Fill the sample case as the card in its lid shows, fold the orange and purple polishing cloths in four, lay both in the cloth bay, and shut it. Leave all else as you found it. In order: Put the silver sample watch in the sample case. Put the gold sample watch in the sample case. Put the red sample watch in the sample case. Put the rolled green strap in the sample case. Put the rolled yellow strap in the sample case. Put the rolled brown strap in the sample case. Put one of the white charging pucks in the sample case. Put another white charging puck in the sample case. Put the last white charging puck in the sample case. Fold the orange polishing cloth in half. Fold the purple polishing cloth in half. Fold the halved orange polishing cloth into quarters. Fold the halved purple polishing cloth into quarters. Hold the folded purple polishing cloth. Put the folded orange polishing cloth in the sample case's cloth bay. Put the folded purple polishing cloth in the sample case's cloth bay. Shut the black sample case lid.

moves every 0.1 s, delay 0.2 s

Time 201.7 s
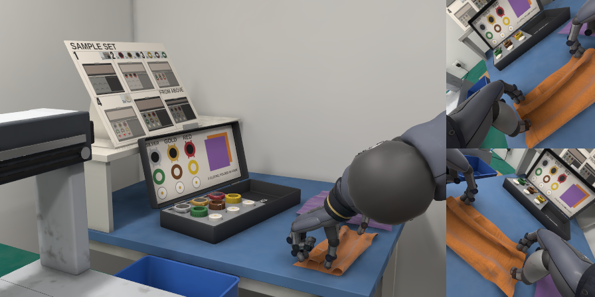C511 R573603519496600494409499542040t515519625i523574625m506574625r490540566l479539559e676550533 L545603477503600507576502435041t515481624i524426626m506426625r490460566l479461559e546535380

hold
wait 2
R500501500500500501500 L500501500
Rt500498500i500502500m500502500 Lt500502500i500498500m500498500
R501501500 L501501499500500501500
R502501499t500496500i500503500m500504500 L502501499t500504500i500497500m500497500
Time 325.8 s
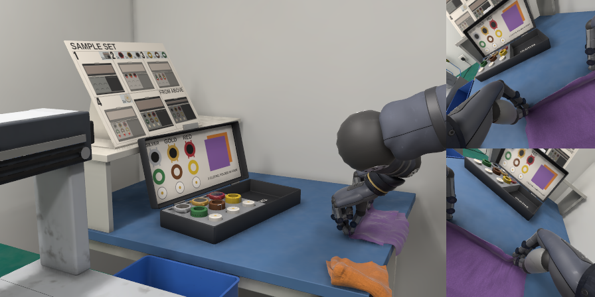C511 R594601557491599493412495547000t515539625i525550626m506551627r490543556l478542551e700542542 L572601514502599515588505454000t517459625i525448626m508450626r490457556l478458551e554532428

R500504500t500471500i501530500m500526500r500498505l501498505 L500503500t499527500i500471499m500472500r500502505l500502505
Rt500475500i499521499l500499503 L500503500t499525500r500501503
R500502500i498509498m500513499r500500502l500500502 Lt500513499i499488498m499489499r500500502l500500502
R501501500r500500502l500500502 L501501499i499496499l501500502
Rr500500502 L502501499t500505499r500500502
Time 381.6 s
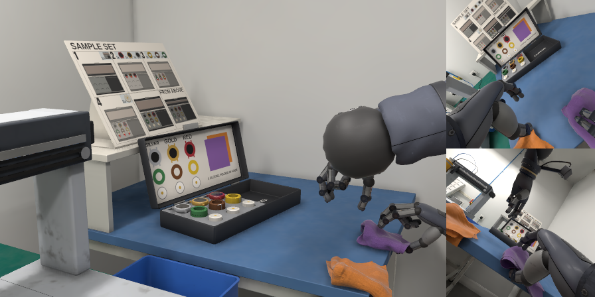C511 R593601499423557527446418520053t515514625i523582626m506581625r491540566l478539559e721577492 L563576490493600505579509439057t515489624i524418625m507418625r490460566l478461559e543528403

Rt499500500i500497500m500498500r500500501l500500501
Rt500503500i500498501r501500500
Rt500507499i500496500m500496500r500501498l500500499
Rt500499500i501500500m500500501r499500500l501500500
Rt500505500i500496500m500497500r500500499l500500499
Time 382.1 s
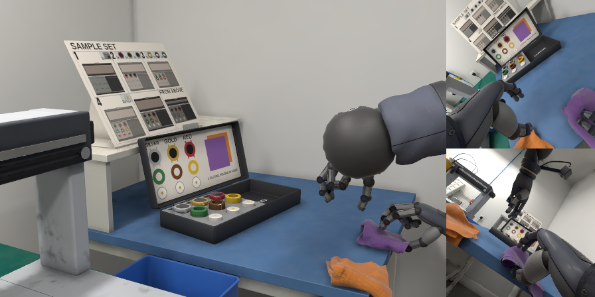C511 R593601499423557527446418520043t515519624i523578625m506577625r490540566l479539559e721577492 L563576490493600505579509439057t515489624i524418625m507418625r490460566l478461559e543528403

Rt500497500i500498500m500499500r500500501l500500501
Rt500503500m500498500
R501501500t500499500i500497500m500497500r500500501
R502502500t500503500i500496500m500496500
R502503500i500496500m500495500
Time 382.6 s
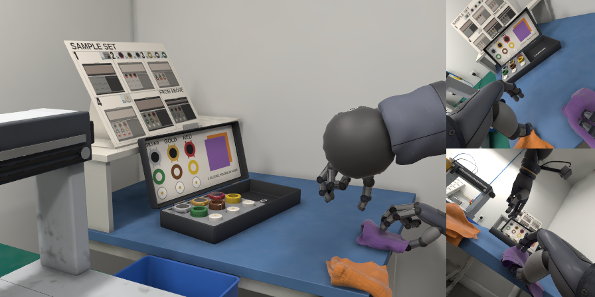C511 R593601499423557527446418520035t515523624i524573625m506573625r490540566l478539560e722577492 L563576490493600505579509439057t515489624i524418625m507418625r490460566l478461559e543528403

R502503499t500503500i500496500m500496500
R502503499t500503500i500496500m500495500
Ri500496500
R501501500t500501500i500500501m500501500
Rt500505499i500498499m500498499l500500499
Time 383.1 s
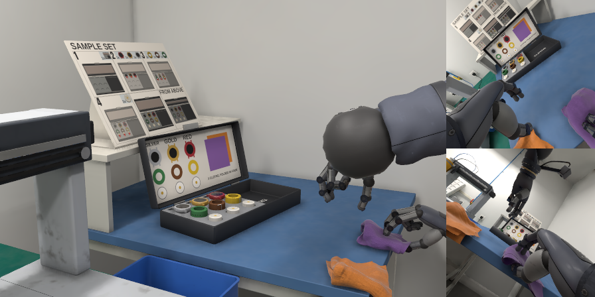C511 R594602499423557527446418520025t515526624i524566625m506566625r490540566l478539560e722577493 L563576490493600505579509439057t515489624i524418625m507418625r490460566l478461559e543528403

Rt501511497i499495498m500494498r500500497l501500497
Rt501516496i499492498m500492498
Rm500494498r500500497l501501497
Ri500496499m500496499r500500497l501500498
Rt500500501i500498500m500498500l500500498
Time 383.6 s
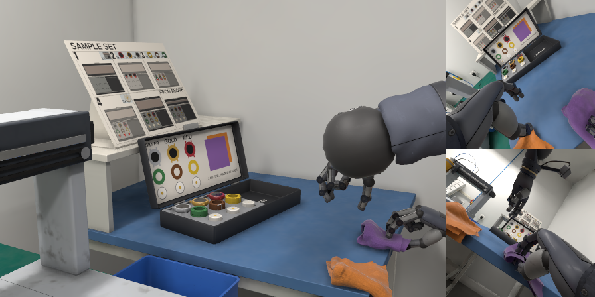C511 R594602499423557527446418520003t516541621i523559624m506559623r490540563l479539556e722577493 L563576490493600505579509439057t515489624i524418625m507418625r490460566l478461559e543528403

Rt499496502i500500501m500500501r500500497l500500498
Rt499495502l500500498
Rm500500501r500501498l500501498
Rt500497501m500500501l500501499
Rt500497501i501501501m500501501r500501500l500501501
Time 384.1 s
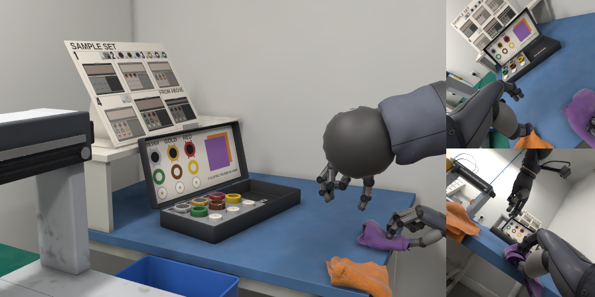C511 R594602499423557527446418520007t515536623i523559624m506558624r490541559l478541553e722577493 L563576490493600505579509439057t515489624i524418625m507418625r490460566l478461559e543528403

Rt500497501r500500502l500500502
Rt500495502i501504501m500505501r500498505l501497504
Rt500494501i500505500m500506501l501498504
Rr500499503
Rr500500502l500500502
Ri500501500
Rt500503500i500499500m500498500r500501502l500501502
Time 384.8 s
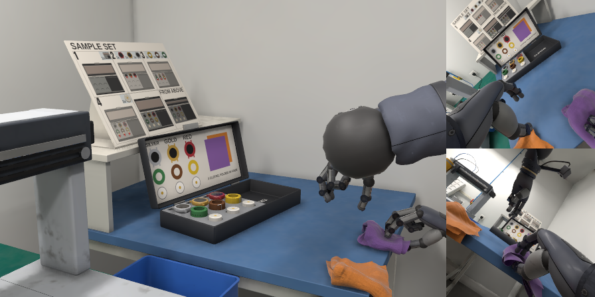C511 R594602499423557527446418520021t515529624i524564625m506565626r490539564l479538558e722577493 L563576490493600505579509439057t515489624i524418625m507418625r490460566l478461559e543528403

Rt500505500i500496500m500494500l500501501
Rt500505500i500495500
Rt500505500i500495500m500494500
Rt500504500i500495500m500494500
Rt500504500i500495500m500494500
Rt500504500i500495500m500494499
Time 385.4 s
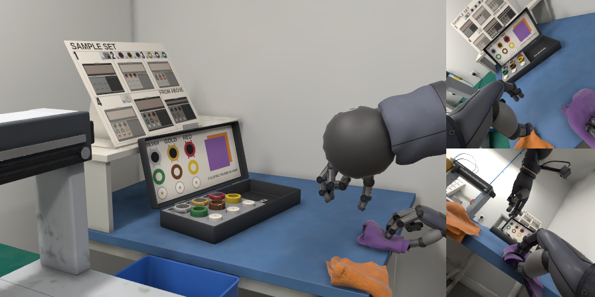C511 R594602499423557527446418520008t515535624i524559625m506558626r490540566l479539560e722577493 L563576490493600505579509439057t515489624i524418625m507418625r490460566l478461559e543528403

Rt500505500i500495500m500494499
Rt500505500i500494500m500494500
Rt500507499i500494499m500494499
Rt500505498m500497498
Rt501514496i498494498m499493496r500500499l500500499
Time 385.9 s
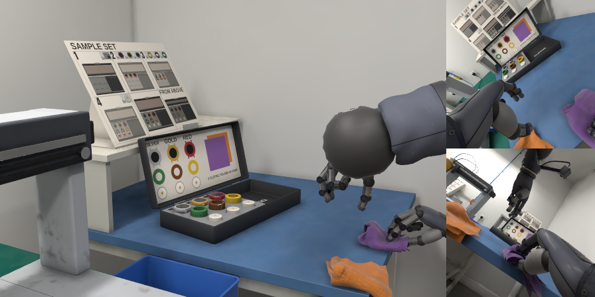C511 R594602499423557527446418520000t515537626i525553626m507551627r490540566l479539560e722577493 L563576490493600505579509439057t515489624i524418625m507418625r490460566l478461559e543528403

Rt501520493i497492497m498490495r500500497l500500497
Rt502524492i496490496m498488494l501500497
Rr500500497
Rr500500497l501501498
Rl500500498
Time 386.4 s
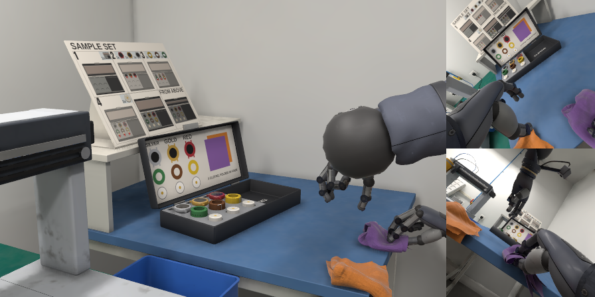C511 R594602499423557527446418520000t515538626i524552626m506551627r491540563l479539557e722577493 L563576490493600505579509439057t515489624i524418625m507418625r490460566l478461559e543528403

Rr500500497l500500498
Rl500500498
Rr499500497l500501498
R499496500r499501498l500501498
R497491501r500501498l500501498
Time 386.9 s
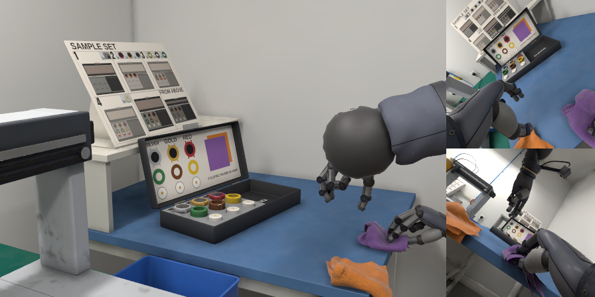C511 R594602499423557527446418520000t515538626i523552626m506551627r491540559l479540554e722577493 L563576490493600505579509439057t515489624i524418625m507418625r490460566l478461559e543528403

R496486502
R496483503499500499500r500501499l500501499
R495482505499501497500
R495482507499502495500r499501499
R496483509498502495500r499502499
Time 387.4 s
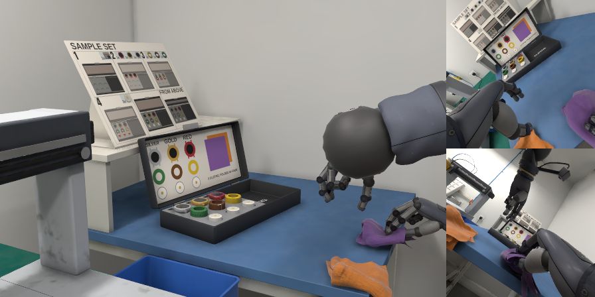C511 R593596500424559527445419520000t515538626i523552626m506551627r490541557l478541551e722578490 L563576490493600505579509439057t515489624i524418625m507418625r490460566l478461559e543528403

R497486509498502496500
R498492507
hold
hold
hold
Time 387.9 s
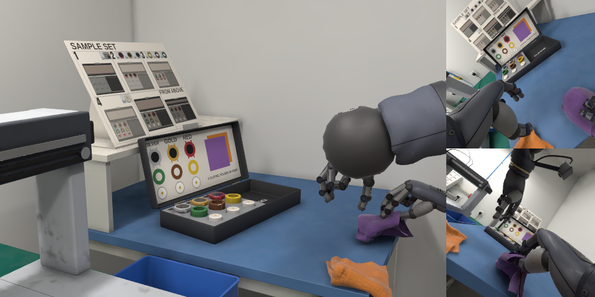C511 R591590504428564528440423524000t515538626i523552626m506551627r490543556l478542551e720577493 L563576490493600505579509439057t515489624i524418625m507418625r490460566l478461559e543528403

hold
hold
hold
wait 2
R500496503500501499500 L500500497502501503500
R501492506 L500500494505503505500i500499500m500499500
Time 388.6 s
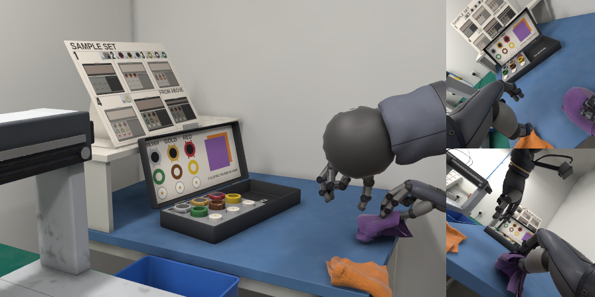C511 R591590504428564528441423524000t515538626i523552626m506551627r490543556l478542551e720577493 L563576490493600505579509439057t515489624i524418625m507418625r490460566l478461559e543528403

R501489508500502499500 L500501491507504507500
R501489509 L500503489507504508500t500501500m500499500e499502483
R501488510500502499500 L501504487508504508500e500502482
R502488512500503499500 L501504486509504508500i500499500m500499500e501504479
R502487513499503500500 L502505484509504509500e502506476
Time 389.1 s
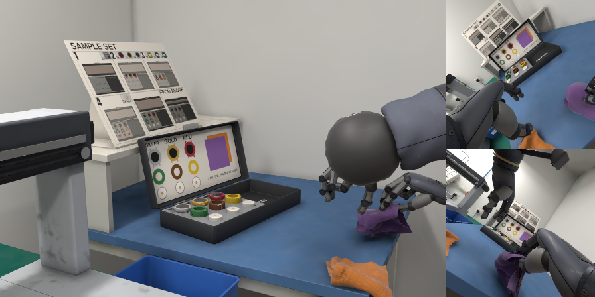C511 R592585508430565530440424526000t515538626i523552626m506551627r490543556l478542551e720576498 L562576486483597516574523437058t515490624i524417625m507417625r490460566l478461559e543529395

R503487514499503500500 L502507483510505510500t500501500e503506475
R503488514500503499500 L503508481510505510500e505508473
R503489515500503499500 L503509480510505510500i499499500m500499500e506508471
R503489516500503499500 L504509479511506511500e507507471
R504490516500504499500 L504510478511506512500t500501500i500499500m500499500e508507472
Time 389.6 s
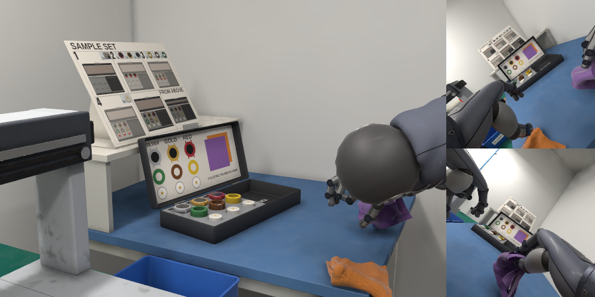C511 R593579515433566533441425530000t515538626i523552626m506551627r490543556l478542551e720573504 L563579478469589535562546437060t515491624i524416625m507416625r490460566l478461559e544533381

R504491517499504499500 L505511477511505511500e508506474
R504491517499504499500 L506512476511505511500t500503500i500498500m500498500
R504491517499505499500 L510513473510505509500
R505492518500505499500 L515514469509504507500t500503500i500497500m500497500
R505493517500504499500 L522515465508503506500e511510484
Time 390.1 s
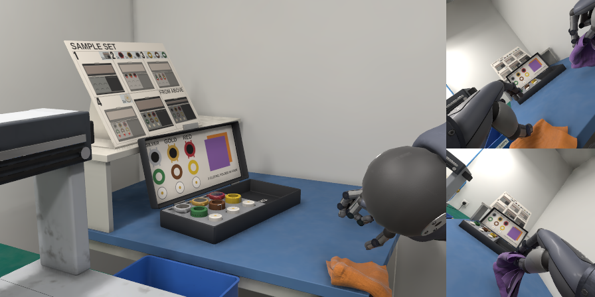C511 R595574524436568536441427535000t515538626i523552626m506551627r490543556l478542551e720571509 L565585466457572554545569443064t515493624i524414625m507414625r490460566l478461559e549536367

R506494517499504499500 L527518464508503506500t500503500i500497500m499497500e512514489
R506494516499504499500 L525520471507503505500m499497500e512517495
R505495516500504499500 L519521479506502505500t500503500i500497500m500497500e511518500
R505496515500503499500 L510523490504499503500e510518506
R505497514499503499500 L503524499501497501500t500503500i500497500m500497500e509518510
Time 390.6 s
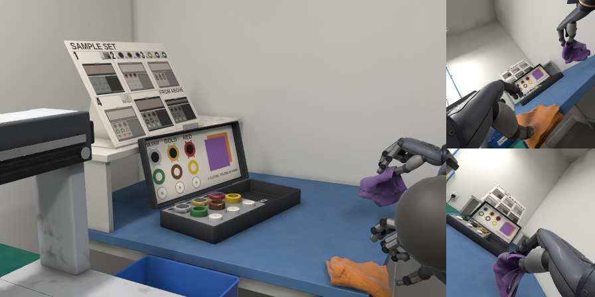C511 R598571533441570540443428540000t515538626i523552626m506551627r490543556l478542551e721568513 L577594449454559566534581452071t515496624i524410625m506410625r490460566l478461559e555544362

R504498513499503499500 L499525505499497500500e507517513
R504498511500503499500 L498524507499497499500
R502499507 L498515506
R501499502 L499505502
hold
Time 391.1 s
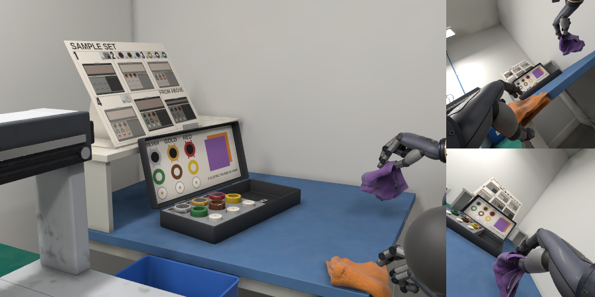C511 R601569540444571543444429543000t515538626i523552626m506551627r490543556l478542551e721566515 L578606450451557566535582455078t515499624i524407625m506407625r490460566l478461559e559552367

hold
hold
hold
hold
hold
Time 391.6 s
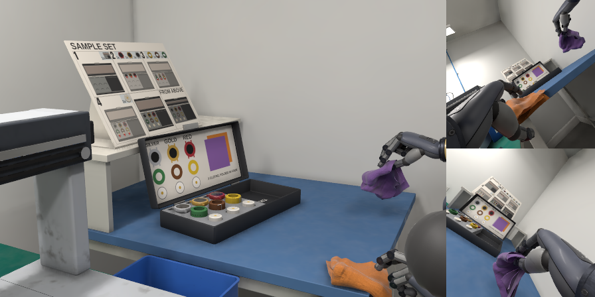C511 R601569541444571543444429543000t515538626i523552626m506551627r490543556l478542551e721566515 L577606450451557565535582455078t515499624i524407625m506407625r490460566l478461559e559552367

hold
L497501505t500502500i500498500m500498500
L494502510t500503500i500497500m500497500
L492503513
L491503513
L490502513i500499500
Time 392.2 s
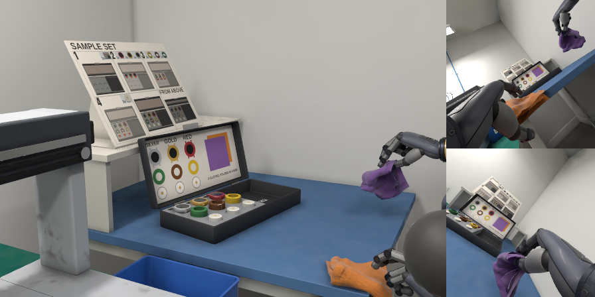C511 R601569540444571543444429543000t515538626i523552626m506551627r490543556l478542551e721566515 L576607453451557565535582455082t514502624i524405625m506404625r490460566l478461559e559552369

L490500513
L490500512
L491500510i500501500m500501500
L492498507
L494496504t501497500i500503500m500503500
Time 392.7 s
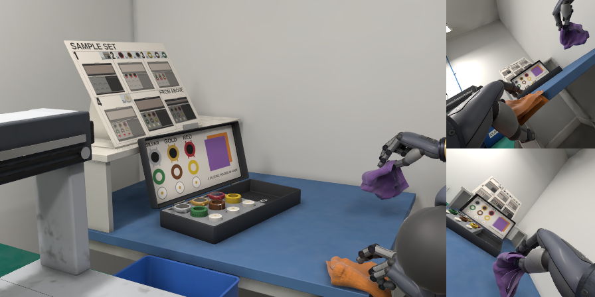C511 R601569540444571543444429543000t515538626i523552626m506551627r490543556l478542551e721566515 L571608460451557565535582455084t514502624i524404625m506404625r490460566l478461559e558552372

L498495500t501493501e497496502
L502494498t500496500i500503500m500503500
L504495497t500495500
L505495497t500491500i500505500m500505500r500500498l501500498
L505496497t500498500i500501500m500501500r499500500l501500500
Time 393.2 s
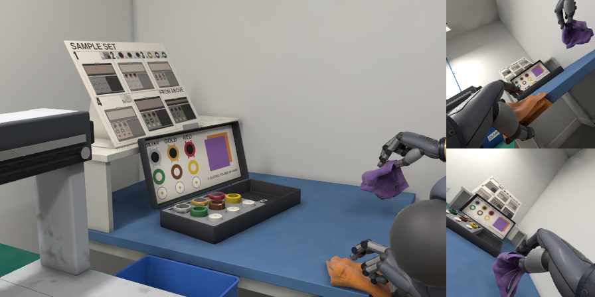C511 R601569540444571543444429543000t515538626i523552626m506551627r490543556l478542551e721566515 L569605460451557565535582455075t515497624i524407625m506407625r490460566l478461559e556550372

L504496497t500494500i500505500m500504500r500500499l500500499
L504497497t499500500m500503500r500500501l500500501
L504497497t500497500i500502500m500502500
L503497497t500491500i500504500m500505500r500499499l500500499
L502496498t500496500i500505500r500500501l500500501
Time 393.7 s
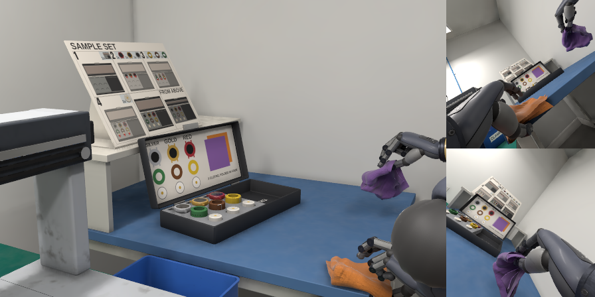C511 R601569540444571543444429543000t515538626i523552626m506551627r490543556l478542551e721566515 L572603459451557565535582455063t515491624i524413625m506413625r490460565l479461559e557550371

L502497498i500505500m500505500r500500501l500500501
L502498498t500499500i500501500m500501500r500500501
L501498499t500493499i500503500m500503500r500500498l501500499
Lt500501500i500501500m500501500r500500499l501500500
L500499500t500495500i500505500m500505500r500500499l500500499
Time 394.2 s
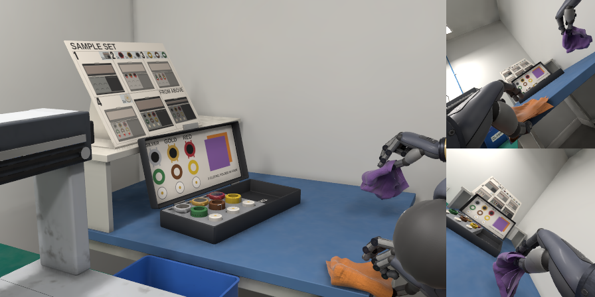C511 R601569540444571543444429543000t515538626i523552626m506551627r490543556l478542551e721566515 L573602458451557565535582455052t515485624i524418625m506418625r490460566l478461560e557550370

Lt500499500i500503500m500503500r500500501l500500501
Li500505500m500505500
Lt500498500i500502500m500501500l501500500
Lt501491499i500504500m500504500r500500498l500500498
Lt500499500i500501500m500501500r499500500l500500499
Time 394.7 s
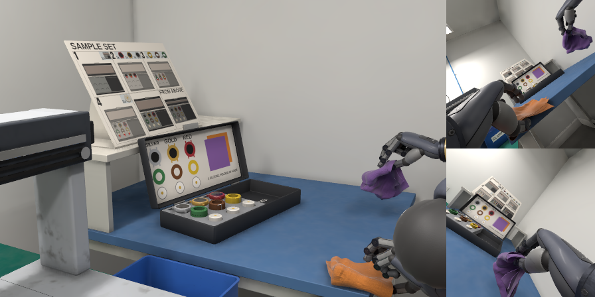C511 R601569540444571543444429543000t515538626i523552626m506551627r490543556l478542551e721566515 L573602458451557565535582455043t515481624i524424625m506423625r490460566l479461560e556549370

L499500499t500495499i500504499m500504499r500500499l500500499
Lt499500500i500504500m500505500r500500501l500500501
hold
L500500499t500499500i500500501m501500500
Lt501492499i500503499m500502499r500499498l500500499
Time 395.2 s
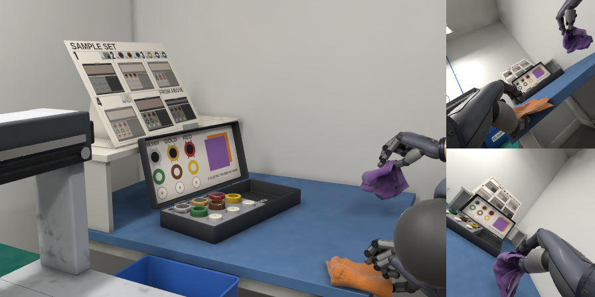C511 R601569540444571543444429543000t515538626i523552626m506551627r490543556l478542551e721566515 L572602457451557565535582455032t515476624i524429625m506429625r490460565l479461559e556549369

Lt500500501i500501500m500501500r500499500l501500500
Lt500497500i500504500m500504500r500500499l501500499
L501501499t499500501m500503501r500500501l500500501
L501502499t500501500i500501500m500501500
L501502499t500496499i500502499m500501499l500501500
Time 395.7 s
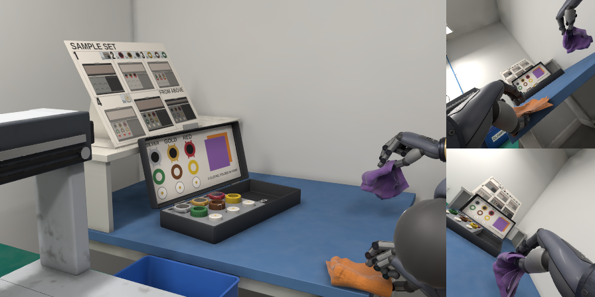C511 R601569540444571543444429543000t515538626i523552626m506551627r490543556l478542551e721566515 L572602457451557565535582455026t515472624i524432625m506432625r490459565l479461559e557549369

Lt500499500i500502500m500502500l501500500
Lt500495499i500502500m500502500
Lt501490498i499505499m500505499r500500497l500500498
Lt500502500i500499500m500499500r500500501l500500501
L500500500t500505501i500499501m500499501l500500501
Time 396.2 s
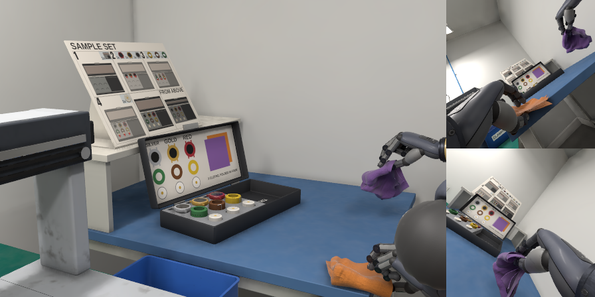C511 R601569540444571543444429543000t515538626i523552626m506551627r490543556l478542551e721566515 L573602457451557565535582455019t515469623i524435625m506435625r490459566l479461559e557550369

Lr500500502
hold
hold
Lt500496501i500505500m500504500
Li500506500m500505500
Lt500495500i500507500m500505500
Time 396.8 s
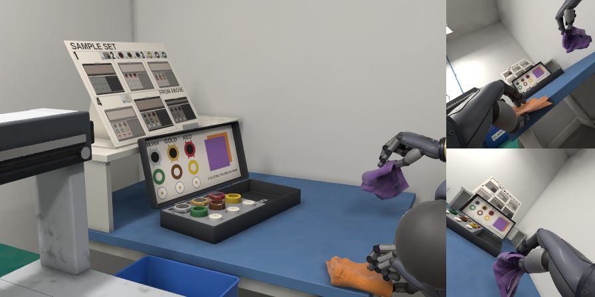C511 R601569540444571543444429543000t515538626i523552626m506551627r490543556l478542551e721566515 L573602457451557565535582455020t515471624i523436626m506435625r490460566l479461560e557550369

Lt500494500i500507500m500505500
Lt500494500i500507500m500505500
Lt500495500i500507499m500505500
Lt500494500i500507499m500505500
Lt499494500i500506499m500506500
